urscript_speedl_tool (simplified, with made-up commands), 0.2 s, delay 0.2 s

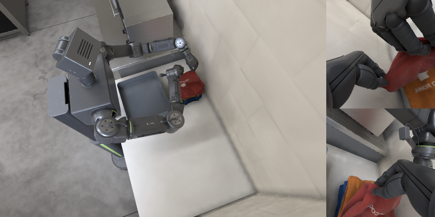R 39 1020 686, 9 99 7, 22 -9 97, 2, tips 12 28 106, 18 43 106, 4 43 106, -11 41 103, -24 40 92. L 144 1023 720, 25 97 -8, -49 20 85, 0, tips 12 -30 106, 17 -43 106, 2 -40 106, -11 -38 102, -23 -40 91. Base. Camera 1208, -5 92 40, 100 5 0

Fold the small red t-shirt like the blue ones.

right: speedl(in_tool([-0.033, -0.050, -0.065, 0.00, 0.00, 0.00]), a=5)
right: rq_move(255)
right: set_thumb([0.000, 0.000, 0.000])
right: set_index([0.000, 0.000, 0.000])
right: set_middle([0.000, 0.000, 0.000])
right: set_ring([0.000, 0.000, 0.000])
right: set_little([0.000, 0.000, 0.000])
left: speedl(in_tool([0.006, -0.069, -0.050, 0.00, 0.00, 0.00]), a=5)
left: rq_move(255)
left: set_thumb([0.000, 0.000, 0.000])
left: set_index([0.000, 0.000, 0.000])
left: set_middle([0.000, 0.000, 0.000])
left: set_ring([0.000, 0.000, 0.000])
left: set_little([0.000, 0.000, 0.000])
set_base([0.000, 0.000, 0.00])
